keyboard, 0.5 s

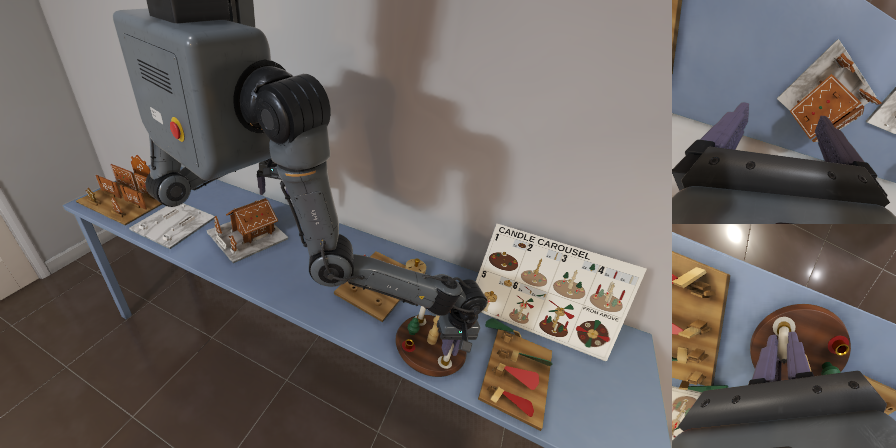R 350 885 629, -1 100 -1, -100 -1 -3, 15. L -191 715 1149, 0 100 0, -96 0 29, 94. Base. Camera 1755, 2 59 80, 100 -4 0

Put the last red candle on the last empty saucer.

R> r3 z15
